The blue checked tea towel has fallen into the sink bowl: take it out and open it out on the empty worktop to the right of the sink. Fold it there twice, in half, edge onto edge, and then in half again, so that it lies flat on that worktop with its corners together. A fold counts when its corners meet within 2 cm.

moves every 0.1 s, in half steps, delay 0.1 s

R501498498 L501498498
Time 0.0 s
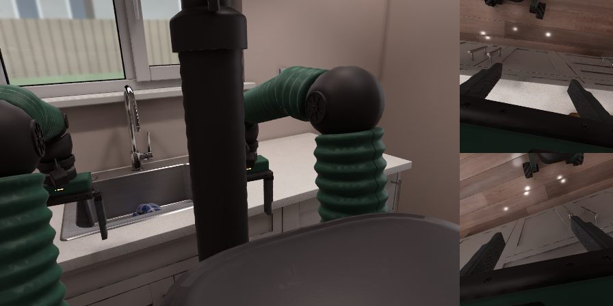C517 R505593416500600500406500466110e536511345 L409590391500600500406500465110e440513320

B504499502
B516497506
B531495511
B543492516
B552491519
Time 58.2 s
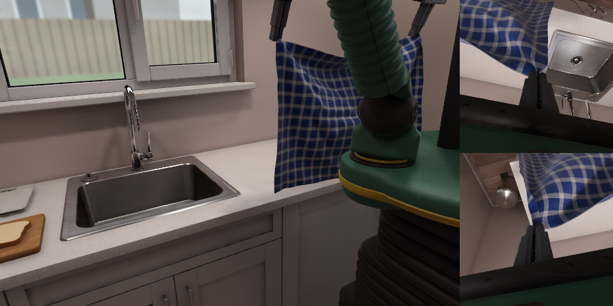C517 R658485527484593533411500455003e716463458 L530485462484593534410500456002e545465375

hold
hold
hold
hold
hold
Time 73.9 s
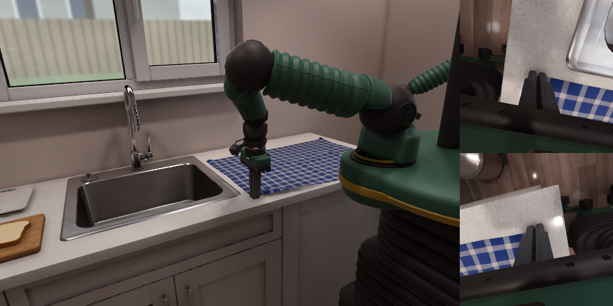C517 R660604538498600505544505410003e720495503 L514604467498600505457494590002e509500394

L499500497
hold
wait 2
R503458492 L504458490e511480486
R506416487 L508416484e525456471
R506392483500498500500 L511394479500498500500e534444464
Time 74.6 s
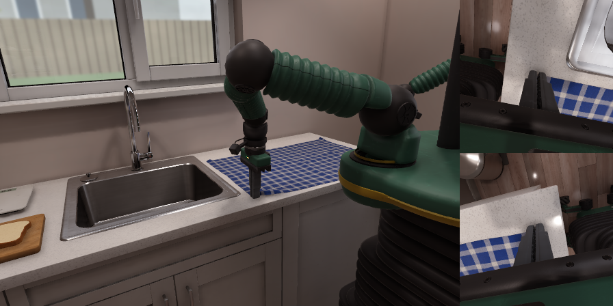C517 R660598538498600505544505410003e721490498 L514599467497600505457494590002e511496391

R507390481 L512392477e536448466
R509392482 L511392479e537452464
R508396484501500503500 L510394480502500501500e539458460
R508396484502500504500 L512396481503500502500e540464459
R509394482505500503500 L513394480504500500500e541470457
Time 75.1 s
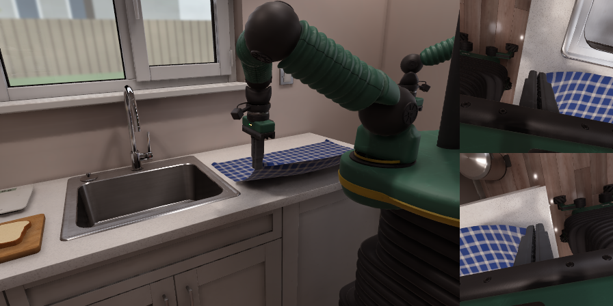C517 R662571533497600506544507411003e724479482 L516572462496600507456492590002e522484380

R510394480505500503500 L511392479506500501500e540476459
R507402481505500503500 L510400480506500501500e535482463
R506436487 L506436487e520490479
R503474495 L503474495500500500500
hold
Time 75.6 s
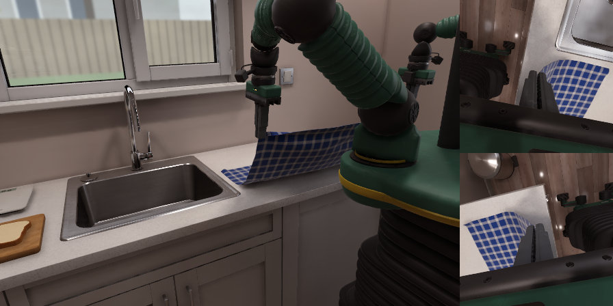C517 R664550529495599511544512411003e726475472 L519550458495599511456488589002e529480373

R499498502
hold
hold
hold
hold
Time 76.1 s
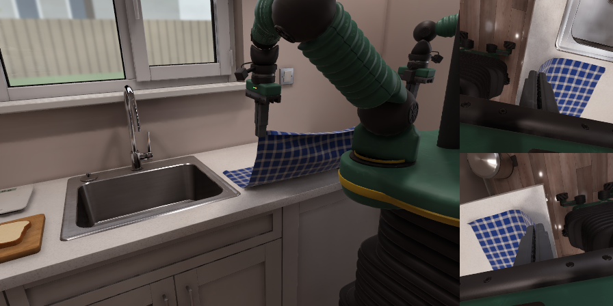C517 R663550530495599510544511411003e726475472 L519550458495599511456488589002e529480373

hold
hold
hold
hold
hold
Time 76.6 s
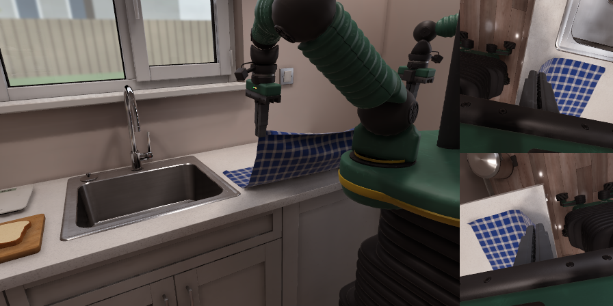C517 R663550530495599510544511411003e726475472 L519550458495599511456488589002e529480373

hold
hold
hold
hold
hold
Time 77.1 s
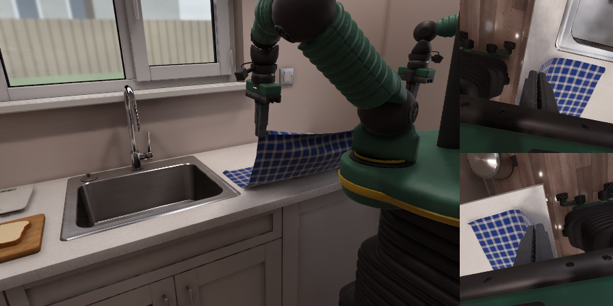C517 R663550530495599510544511411003e726475472 L519550458495599511456488589002e529480373

hold
R484512530498500499500 L479512534498502499500
R468528560497502498500e461500577 L460526569497502498500
R458542580495502497500e454508594 L449540590494502499500
R457550581495502497500e452518593 L451550590494502499500
R462556576495500497500e452528593 L458556580494500499500
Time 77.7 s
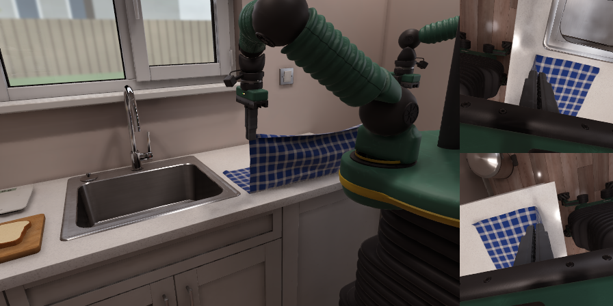C517 R656558544497600506543507410003e717477490 L509558474497600507457493590002e519481392

R467562569495500497500e453542591 L465562572495500497500
R468568567495500497500 L468566570494500499500
R467572569495500497500 L468572570494500499500e470558590
R467574572495500497500 L466574570494500499500e476564591
R468574570495500497500 L467574569494500499500e484568594
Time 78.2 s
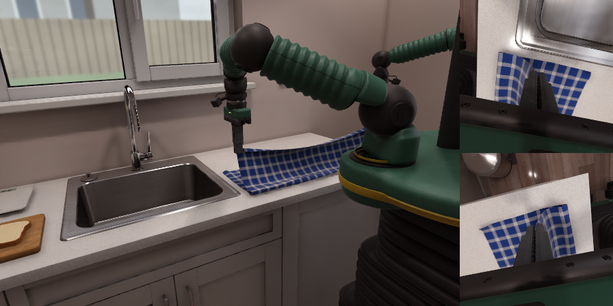C517 R647576563501600499544499410003e703490512 L500576493501600500457500590002e510495416

R468574567493500496500 L468574567494500499500
R472570560495500497500 L471568562494500499500
R481544538497500498500 L482544541
R494516513
hold
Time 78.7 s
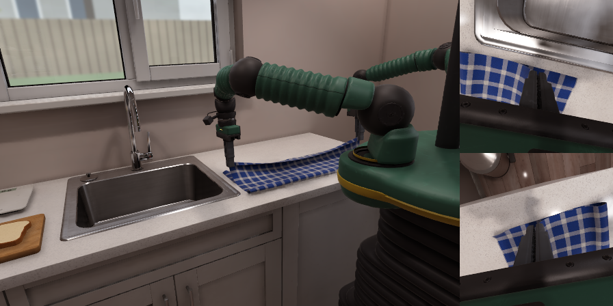C517 R641591575503600493543493410003e691503523 L494591506503600495458506590002e511507434

hold
L502496497
R499498502
R499498502
L499500502
